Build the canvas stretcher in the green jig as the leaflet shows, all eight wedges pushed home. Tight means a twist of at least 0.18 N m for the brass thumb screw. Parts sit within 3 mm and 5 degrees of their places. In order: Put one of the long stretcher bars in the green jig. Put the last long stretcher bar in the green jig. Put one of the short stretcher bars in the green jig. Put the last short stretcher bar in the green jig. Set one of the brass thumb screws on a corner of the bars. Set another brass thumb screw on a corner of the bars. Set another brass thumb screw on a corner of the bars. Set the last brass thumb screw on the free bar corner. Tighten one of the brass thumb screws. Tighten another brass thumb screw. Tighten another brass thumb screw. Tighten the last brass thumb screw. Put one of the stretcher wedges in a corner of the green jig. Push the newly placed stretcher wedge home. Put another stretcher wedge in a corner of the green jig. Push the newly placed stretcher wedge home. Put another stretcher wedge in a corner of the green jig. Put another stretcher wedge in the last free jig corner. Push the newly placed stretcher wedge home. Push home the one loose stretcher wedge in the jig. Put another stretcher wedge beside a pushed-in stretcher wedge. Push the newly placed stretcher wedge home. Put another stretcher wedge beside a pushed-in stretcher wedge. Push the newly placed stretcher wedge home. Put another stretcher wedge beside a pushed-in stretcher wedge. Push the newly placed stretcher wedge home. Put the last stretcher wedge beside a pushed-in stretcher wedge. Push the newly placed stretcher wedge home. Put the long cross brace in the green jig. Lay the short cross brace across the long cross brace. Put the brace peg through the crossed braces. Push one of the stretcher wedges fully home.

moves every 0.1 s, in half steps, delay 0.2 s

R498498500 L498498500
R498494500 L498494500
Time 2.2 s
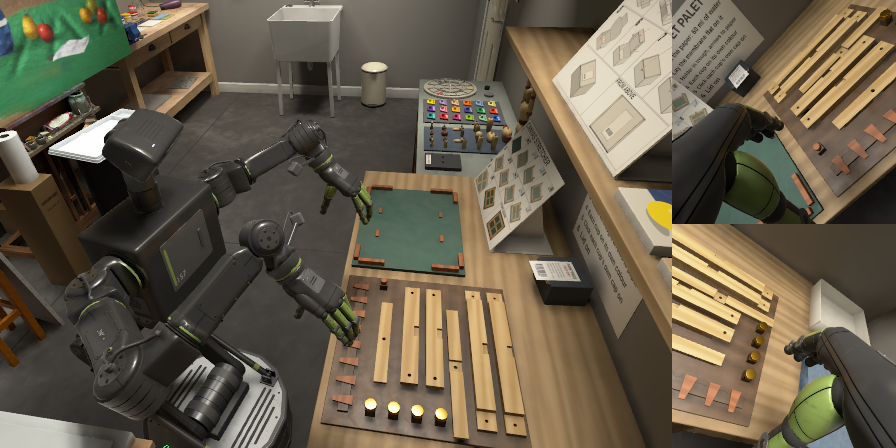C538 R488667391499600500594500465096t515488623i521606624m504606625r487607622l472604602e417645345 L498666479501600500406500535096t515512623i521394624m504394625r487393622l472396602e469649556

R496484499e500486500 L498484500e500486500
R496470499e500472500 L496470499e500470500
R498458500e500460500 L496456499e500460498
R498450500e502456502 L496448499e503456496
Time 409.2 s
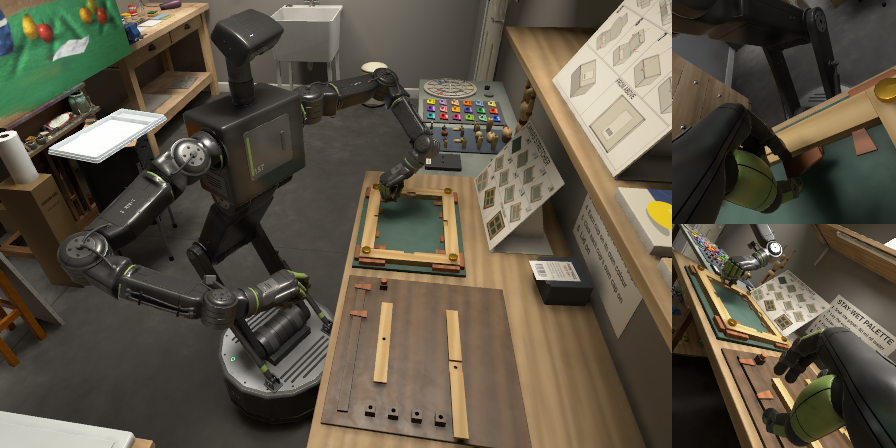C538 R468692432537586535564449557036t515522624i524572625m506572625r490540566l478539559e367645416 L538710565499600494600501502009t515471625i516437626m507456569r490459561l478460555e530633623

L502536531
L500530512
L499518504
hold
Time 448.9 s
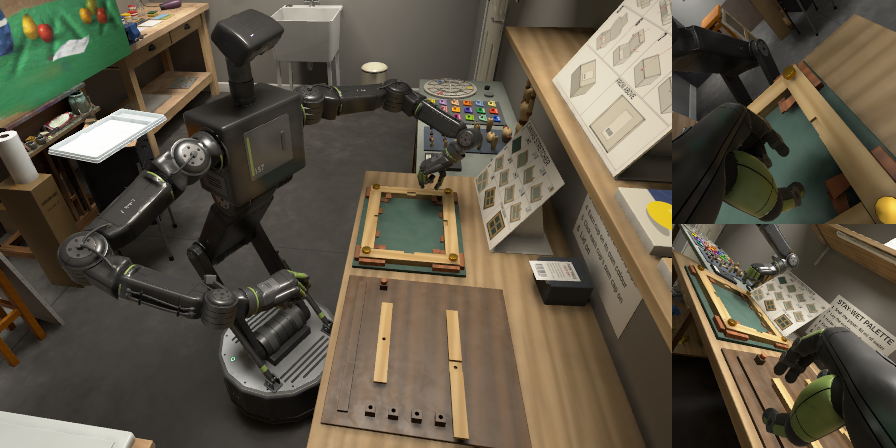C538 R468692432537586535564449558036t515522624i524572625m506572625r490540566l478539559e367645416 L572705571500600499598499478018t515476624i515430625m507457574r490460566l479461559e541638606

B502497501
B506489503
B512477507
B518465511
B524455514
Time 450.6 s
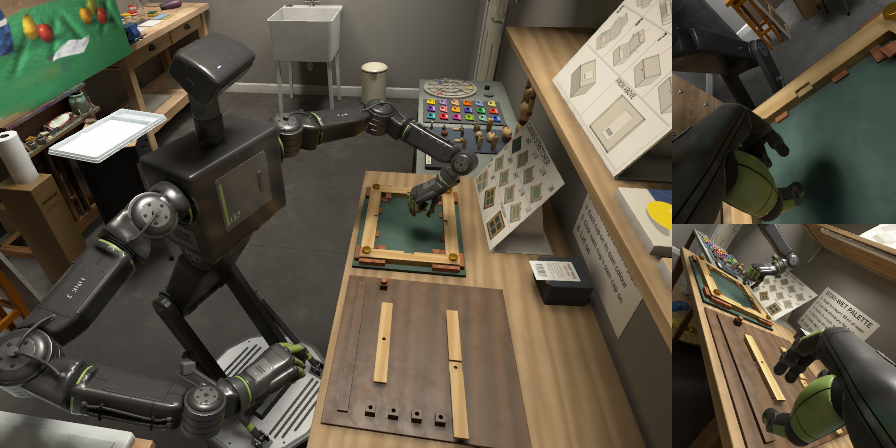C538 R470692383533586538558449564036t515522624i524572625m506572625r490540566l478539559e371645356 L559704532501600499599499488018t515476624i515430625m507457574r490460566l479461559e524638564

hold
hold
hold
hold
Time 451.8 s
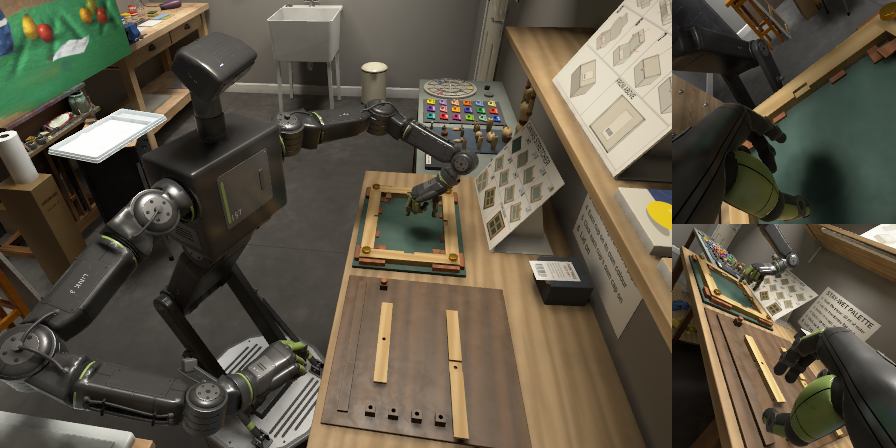C538 R470692383533586538558449564036t515522624i524572625m506572625r490540566l478539559e371645356 L560705532501600499599499488072t515503625i519403627m504428621r490460566l479461559e525638564

hold
hold
Li500497499
L497498495500498500500t500488501i500507500m500508500
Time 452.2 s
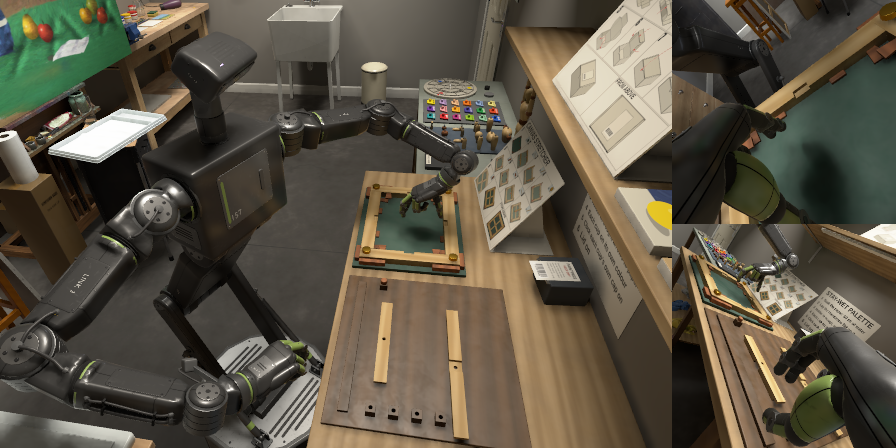C538 R470692383533586538558449564036t515522624i524572625m506572625r490540566l478539559e371645356 L560705532501600499599499488096t515512623i524397625m506394625r490460566l479461559e525638564

L492498478500488500500t500484501i500511500m500512500
L488500457500476500500t500486501i500512500m500512500
L486500438500464500500t500488500i500511500m500512500
L482502425500454500500t500487500i500512500m500512500
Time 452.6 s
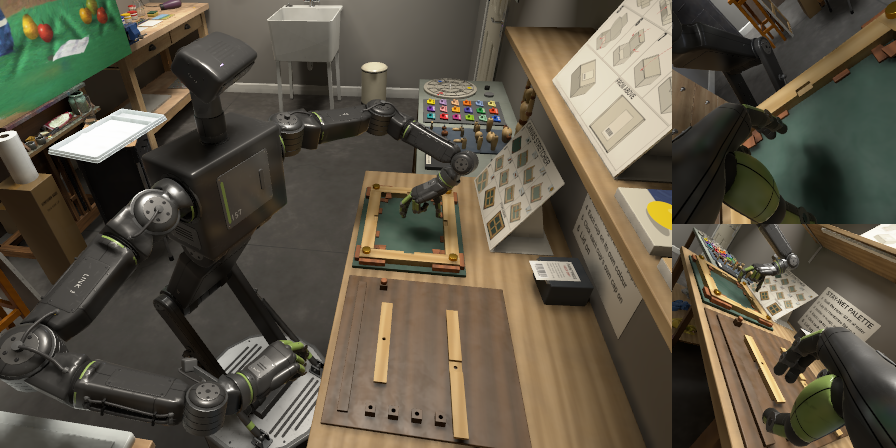C538 R470692383533586538558449564036t515522624i524572625m506572625r490540566l478539559e371645356 L559705529500600499600499494080t515499624i524406625m506403625r490460566l479461559e525638563

L478502414500446500500t500487500i500512500m500512500
L479500410498438500500t500489500i500512500m500512500
L481500411498436500500t500498500i500505500m500511500
L484502413498436500500t500498500i500505500m500505500e500496502
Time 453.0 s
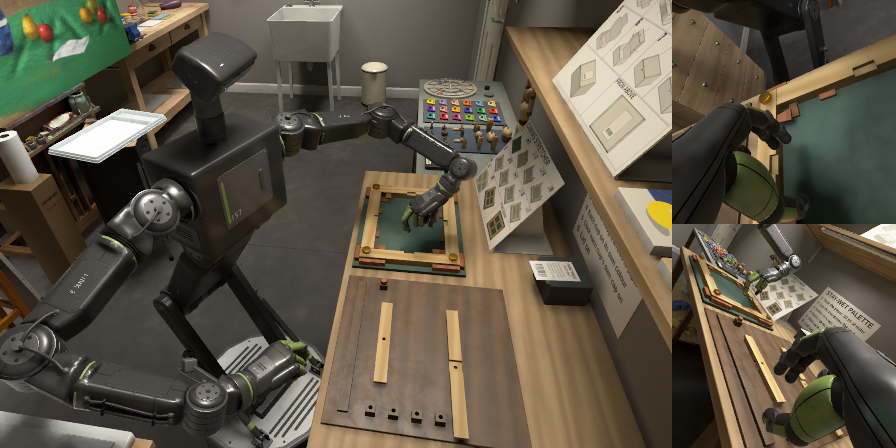C538 R470692383533586538558449564036t515522624i524572625m506572625r490540566l478539559e371645356 L555705512501600500595499530051t515485625i524420625m506418625r490460566l479461559e526640562

L486502416498436500500t500502500i500501500m501500500
L487500418498436498500t500496500i500503500m500501500r500500499l500500499
L489500420498436498500t500500499i500501500m500501500r499500500l500500501
L491500423498434500500t500496499i500503499m500503499r500500499l500500499
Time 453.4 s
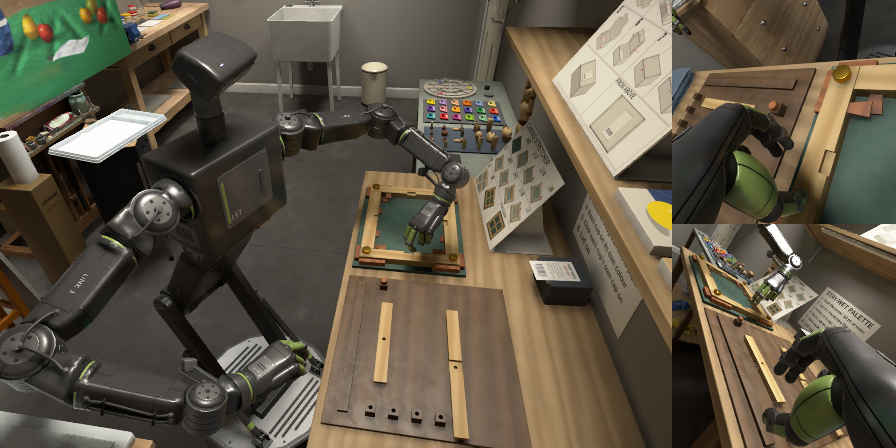C538 R470692383533586538558449564036t515522624i524572625m506572625r490540566l478539559e371645356 L552706493501600500571499571043t515483625i524426625m506424625r490460566l479461559e525640562

L492500423498434500500t500499500i500500499m500501500r500500501l500500501
L494500424500436498500i500499500
L498500424500438498500
L500500427498438498500
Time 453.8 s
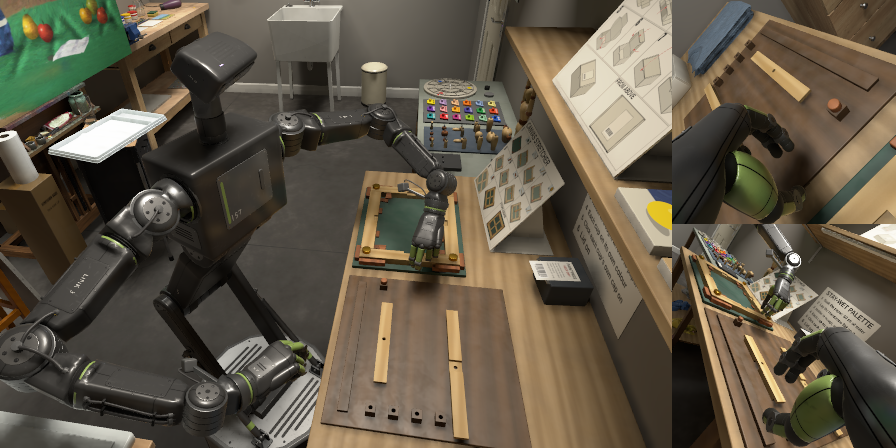C538 R470692383533586538558449564036t515522624i524572625m506572625r490540566l478539559e371645356 L551707476501600501529499596038t515480624i524428625m506426625r490460566l479461559e526640561

L502500427498440498500
L504498427498442498500
L506498426498440500500e522520439
L511498423498436500500e520532428
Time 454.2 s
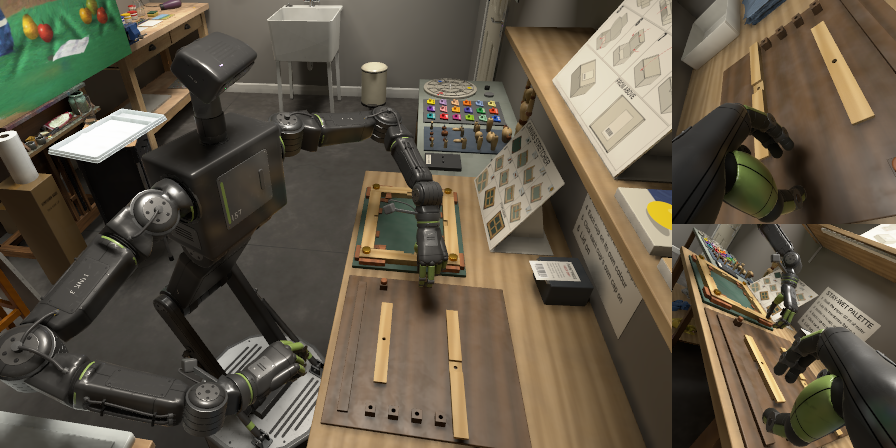C538 R470692382533586538558449564036t515522624i524572625m506572625r490540566l478539559e371645356 L551707460501600502484499599038t515480624i524426625m506426625r490460566l479461560e530641552

L518498420498434500500e518534416
L523498421500432498500e517528401
L526498419500434498500e513524390
L527498416500434498500
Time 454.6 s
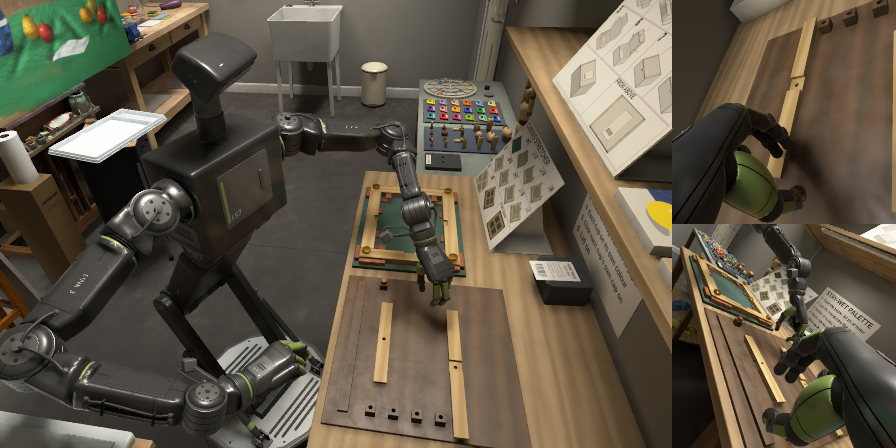C538 R470692382533586538558449564036t515522624i524572625m506572625r490540566l478539559e371645356 L555707443501600501441500581038t515480624i524426625m506426625r490460566l479461560e535647535

L529498414500434500500
L531500412500436500500
L527516424500444498500
L520530441500454498500
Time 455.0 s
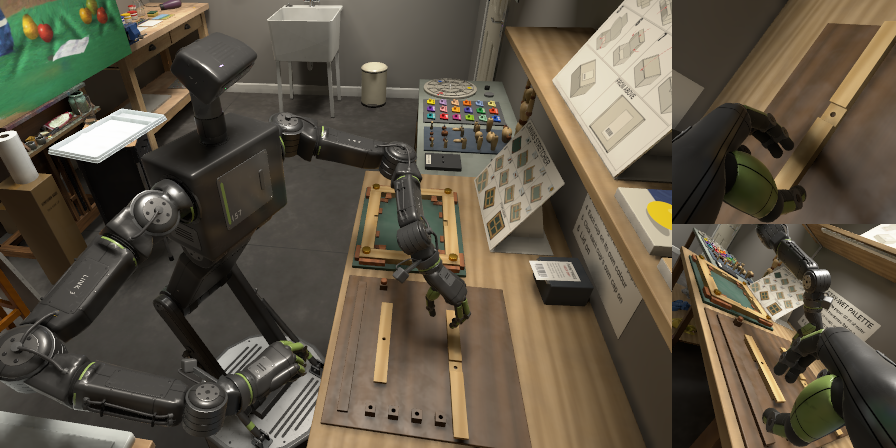C538 R470692382533586538558449564036t515522624i524572625m506572625r490540566l478539559e371645356 L561707424500600501410499544038t515480624i524426625m506426625r490460566l479461560e533651507

L510540467500468500500
L504538489500482500500e479512461
L502524502
hold
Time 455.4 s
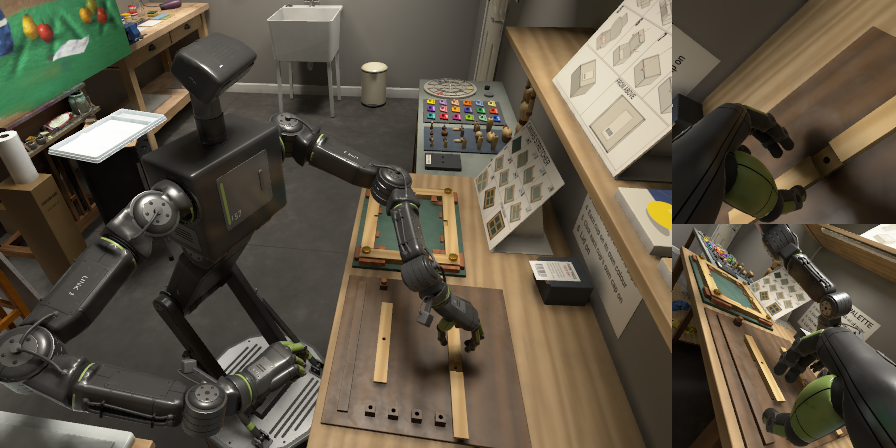C538 R470692382533586538558449564036t515522624i524572625m506572625r490540566l478539559e371645356 L564714412499600501401499515038t515480624i524426625m506426625r490460566l479461560e527655491

L499500504
hold
hold
hold
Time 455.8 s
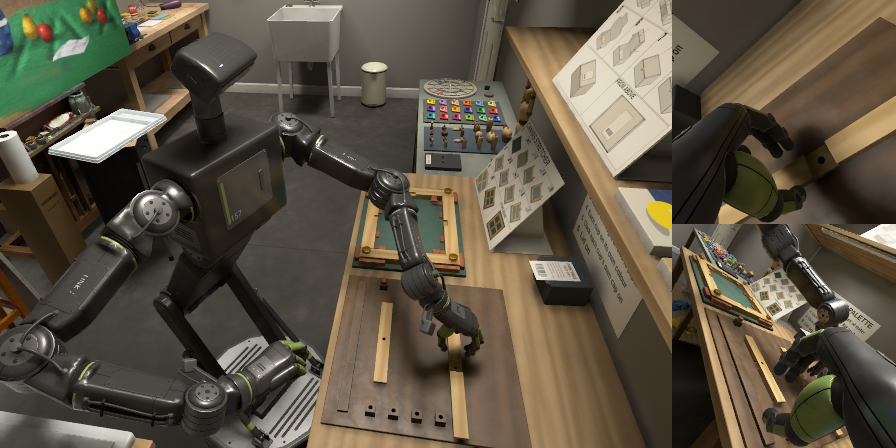C538 R470692382533586538558449564036t515522624i524572625m506572625r490540566l478539559e371645356 L565717413500600501401499514038t515480624i524426625m506426625r490460566l479461560e527655491

L499498504
L501498506
hold
hold
hold
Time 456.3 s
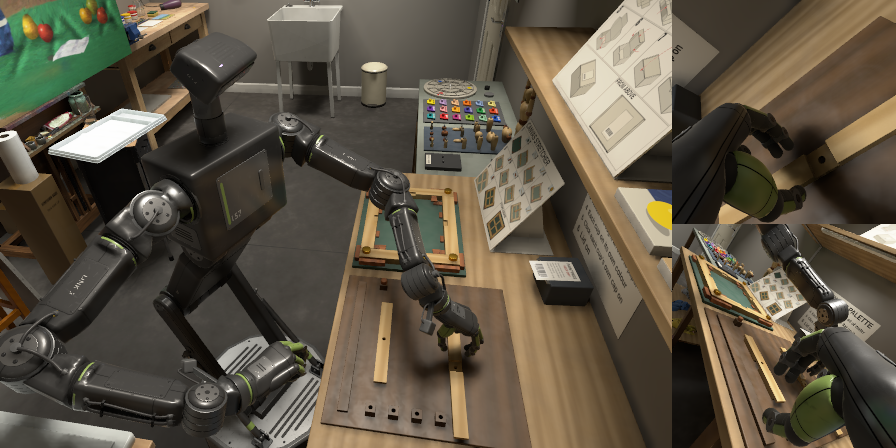C538 R470692382533586538558449564036t515522624i524572625m506572625r490540566l478539559e371645356 L565717413500600501401499514038t515480624i524426625m506426625r490460566l479461560e527655491

L500512502500498500500
L500526502
L500530502
L502524502498500498500
L500514502
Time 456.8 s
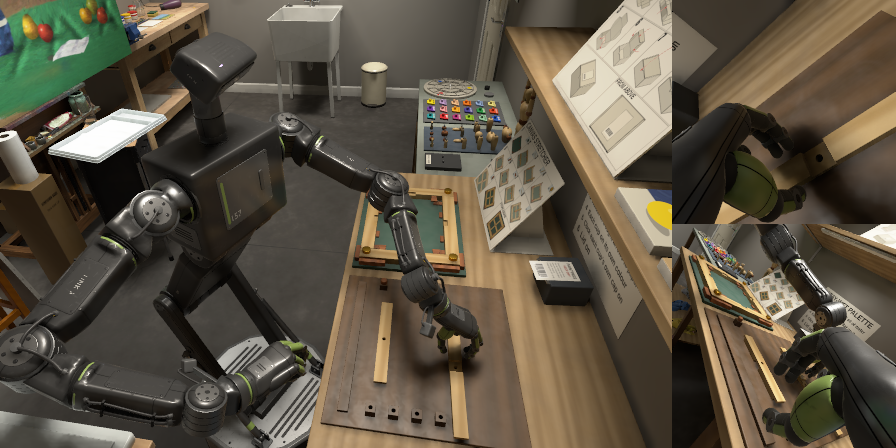C538 R470692382533586538558449564036t515522624i524572625m506572625r490540566l478539559e371645356 L565721413499600501401499513038t515480624i524426625m506426625r490460566l479461560e526657490

hold
hold
Lt500494500i500505500m500506500
Lt500489500i500511500m500512500
Lt500495500i500506500m500505500
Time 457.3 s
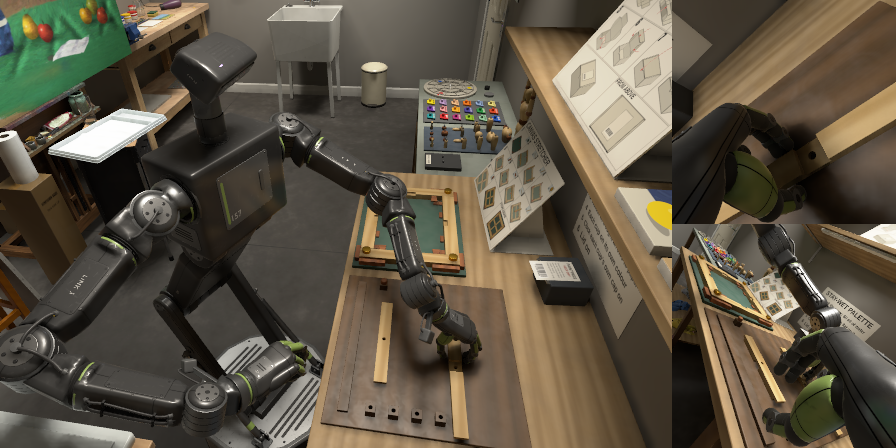C538 R470692382533586538558449564036t515522624i524572625m506572625r490540566l478539559e371645356 L565723413500600501401500513038t515480624i524426625m506426625r490460566l479461560e525659490

Lt500494498m500502498r500500499l500500499
Lt501483495i499504498m500505497r500500497l501500497
Lt503473490i498510496m500511495
Lt503475491i498512496m499512495r500500497l501500497
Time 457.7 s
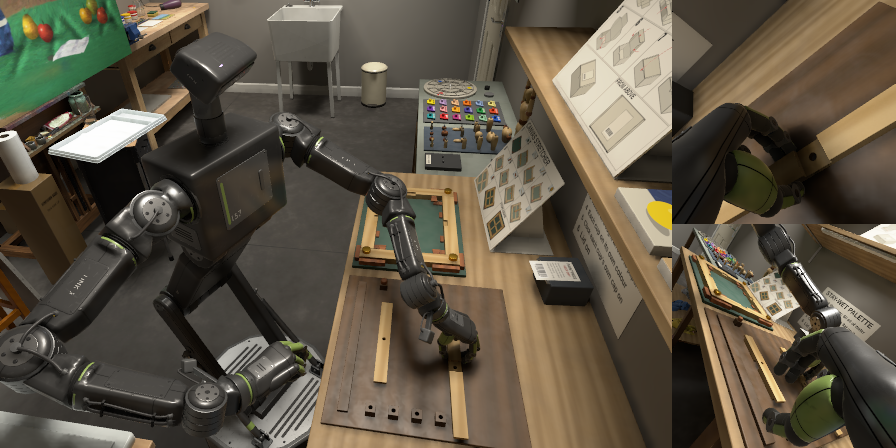C538 R470692382533586538558449564036t515522624i524572625m506572625r490540566l478539559e371645356 L565723413500600501401500513027t515474624i524432626m506432625r490460566l479461559e525659490

Lt503475491i498514496m499514495r500500497l501500497
L499494504r500500497
L500480502r500500497l500500498
L502460502t502475491r500500497l500500498
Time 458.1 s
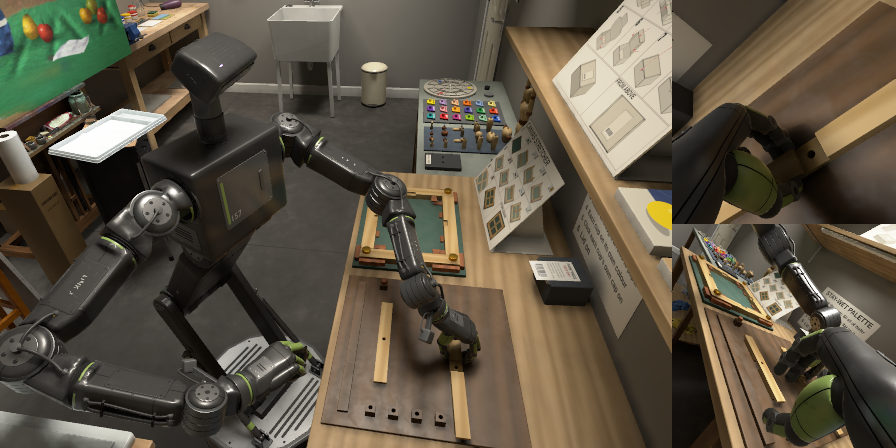C538 R470692382533586538558449564036t515522624i524572625m506572625r490540566l478539559e371645356 L565723413500600501401500513024t515471624i523432625m506432625r490460562l479461555e525659490

L501438506
L497428516r500499498l500499498e521466520
L494440550e529472552
L493462588500500498500e532484588
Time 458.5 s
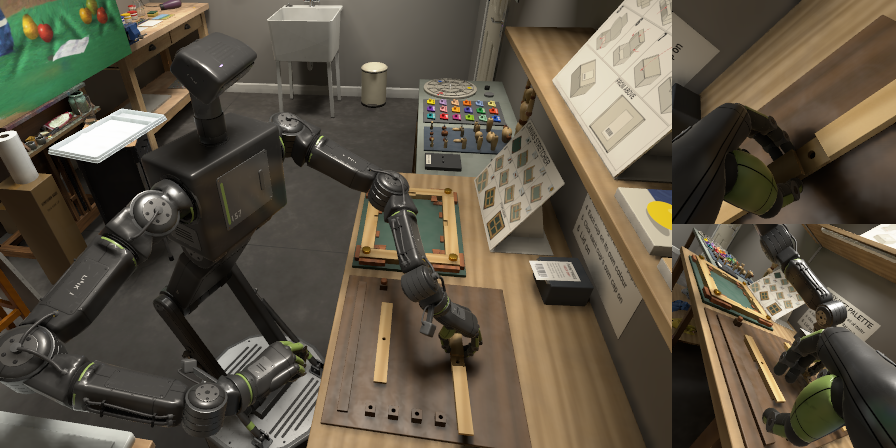C538 R470692382533586538558449564036t515522624i524572625m506572625r490540566l478539559e371645356 L565714413500600501401500513024t515472624i523432625m506433625r491460559l479461553e529653493

L492480615498500498500r499499499l500499499e528496609
L490492624e519496622
L489500628498500500500
L489500628r500499499l500499499
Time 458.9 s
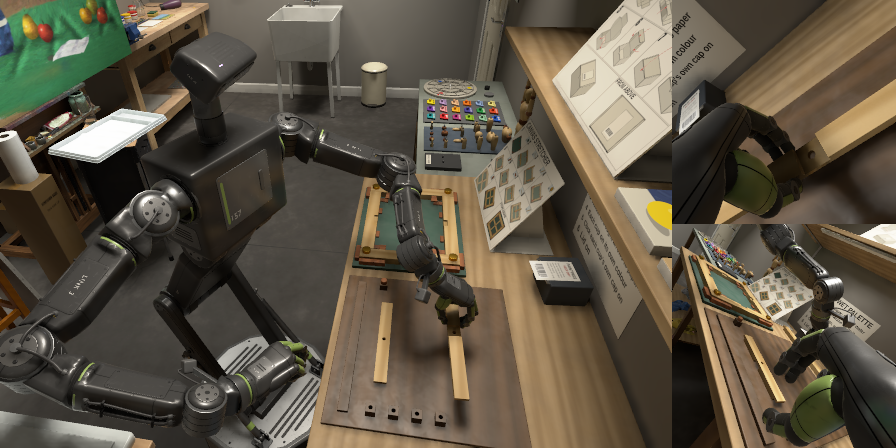C538 R470692382533586539558449564036t515522624i524572625m506572625r490540566l478539559e371645356 L564706432503600500401502513024t515472624i523432625m506433625r490459557l479459552e535651516

L490500626500500498500
L490500626500500498500
L490500626498500498500e469476620
L491498629498500498500e459466618
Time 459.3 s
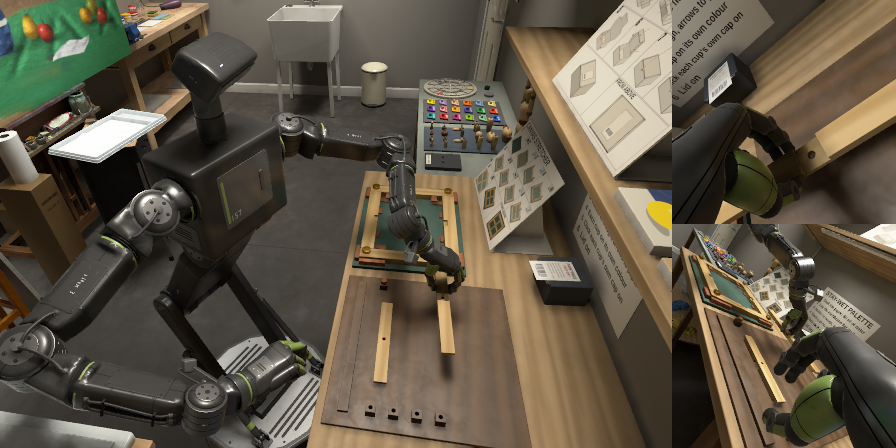C538 R470692382533586538558449564036t515522624i524572625m506572625r490540566l478539559e371645356 L562706459505600499401505513024t515472624i523432625m506433625r490458556l478458551e532650543

L489500628
L490500626500500498500
L490498624498500498500
L490498624498500498500
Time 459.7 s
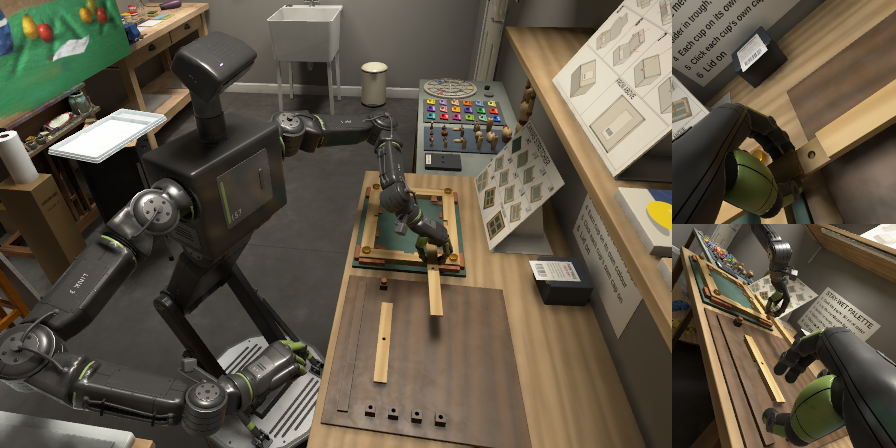C538 R470692383533586538558449564036t515522624i524572625m506572625r490540566l478539559e371645356 L560706487507600499401507513024t515472624i523432625m506433625r490458556l478458551e521642568

L490498624t501475491i499513496r500499499
L488498626500500498500
L490498626498500498500
L490498624498500498500e409442550
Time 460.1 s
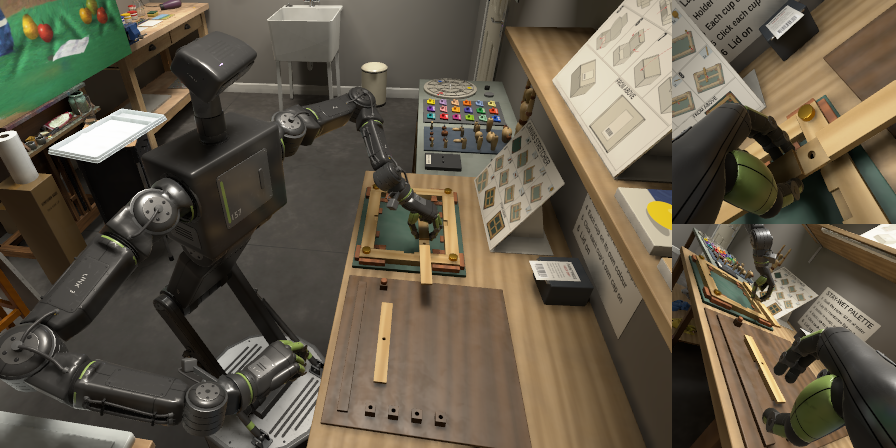C538 R470692383533586538558449564036t515522624i524572625m506572625r490540566l478539559e371645356 L558706514509600498401509514024t515472624i523432625m506433625r490457556l478458551e503630587

L489498618
L492500606498500498500
L492516586
L494532560
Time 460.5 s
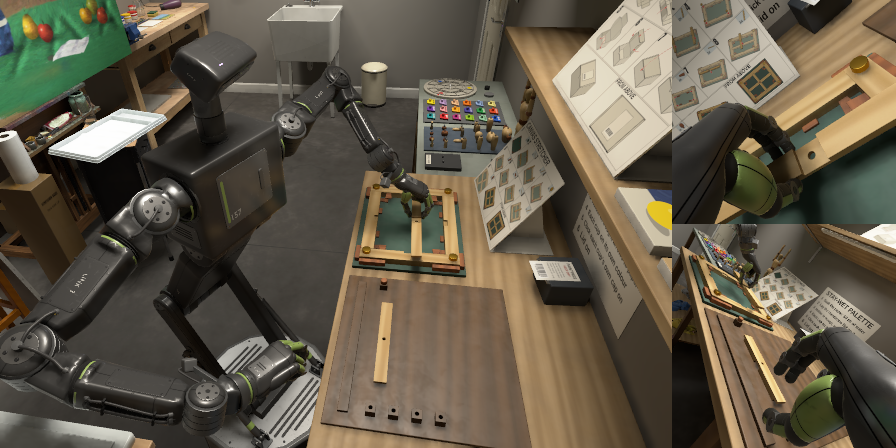C538 R470692383533586538558449564036t515522624i524572625m506572625r490540566l478539559e371645356 L556706540510599498402511514024t515472624i523432625m506433625r490457556l478458551e485618595

L498538530
L500536512
L502522502
L500506498
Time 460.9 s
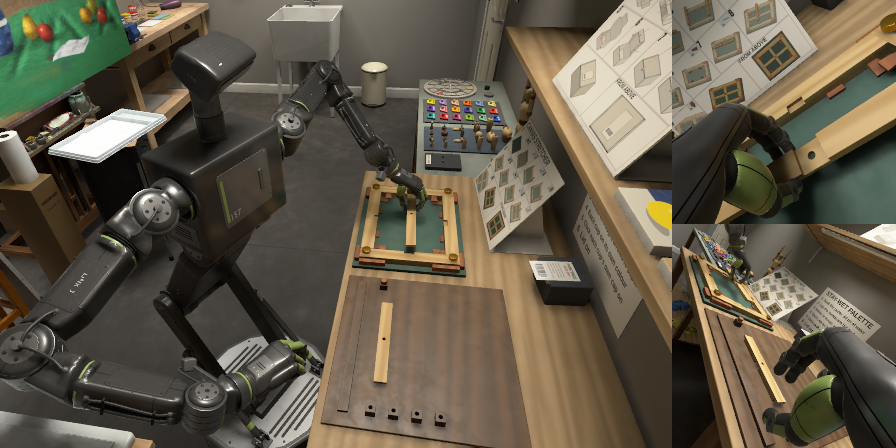C538 R470692383533586538558449564036t515522624i524572625m506572625r490540566l478539559e371645356 L555713551511599497402511514024t515472624i523432625m506433625r490457556l478458551e484620596

hold
hold
hold
hold
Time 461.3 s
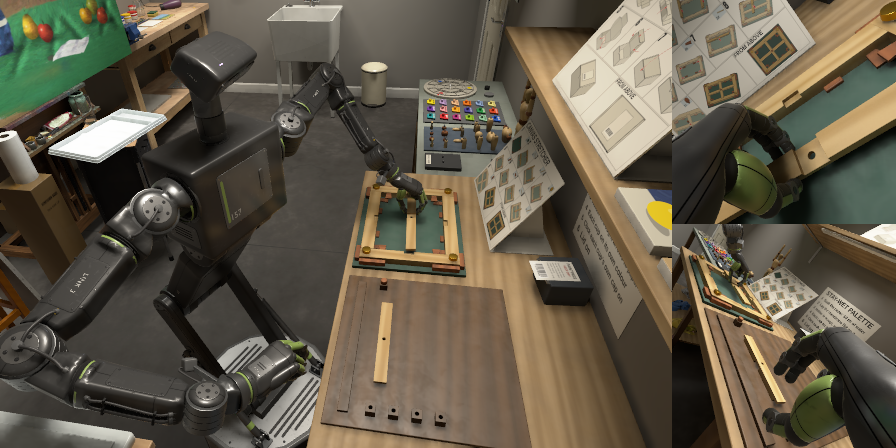C538 R470692383533586538558449564036t515522624i524572625m506572625r490540566l478539559e371645356 L555715551511599497402511514024t515472624i523432625m506433625r490457556l478458551e484620595

L498498498
hold
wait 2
L500506498497500495500
L500514498495502493500
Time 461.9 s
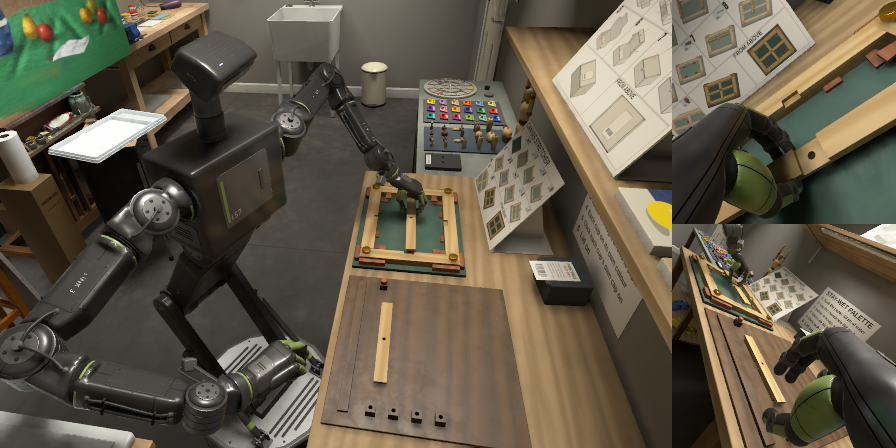C538 R470692383533586538558449564036t515522624i524572625m506572625r490540566l478539559e371645356 L555715551511599497402511514024t515472624i523432625m506433625r490457556l478458551e484620595

L500510500
L499504504
L498502502502500498500
L498504500506500499500
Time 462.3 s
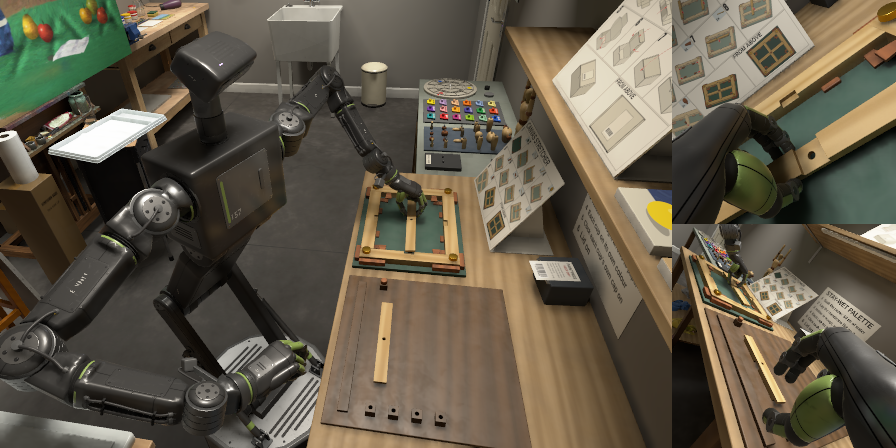C538 R470692383533586538558449564036t515522624i524572625m506572625r490540566l478539559e371645356 L555718551514599495402514515024t515472624i523432625m506433625r490457556l478458551e484623596

L496504499
L492502500502500502500
L496498501502500509500
L500500498503500517500
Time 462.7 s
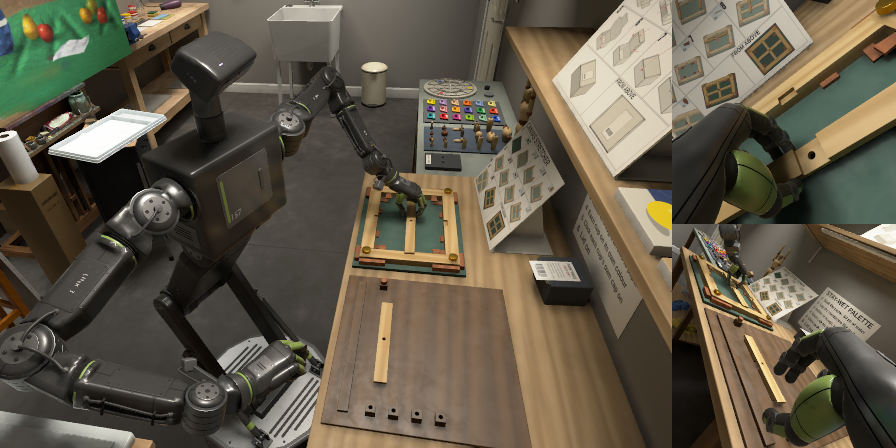C538 R470692383533586538558449564036t515522624i524572625m506572625r490540566l478539559e371645356 L555719551514599498402514515024t515472624i523432625m506433625r490457556l478458551e485623596

L502504498501500515500
L503506496500500508500
L502504498
hold
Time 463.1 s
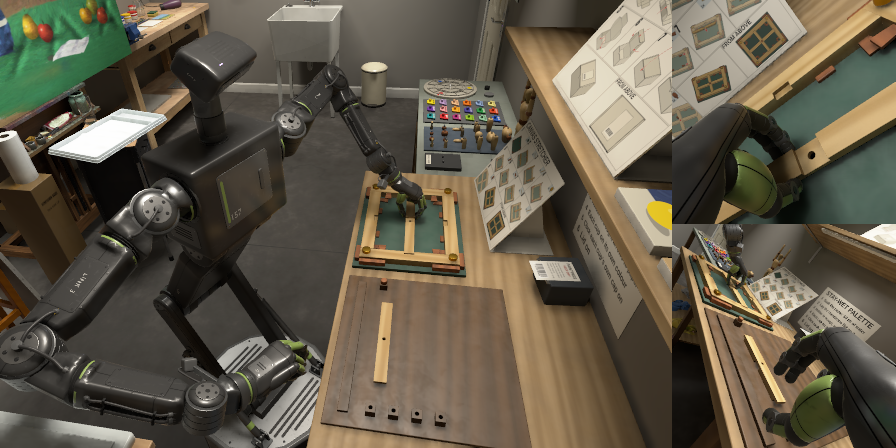C538 R470692383533586538558449564036t515522624i524572625m506572625r490540566l478539559e371645356 L555720551505600499401505515024t515472624i523432625m506432625r490457556l478458551e489621594

hold
hold
L500498500t501481494i499510498m500510497
Lt500493498i500503499m500503499
Lt500501500i500499500m500499500
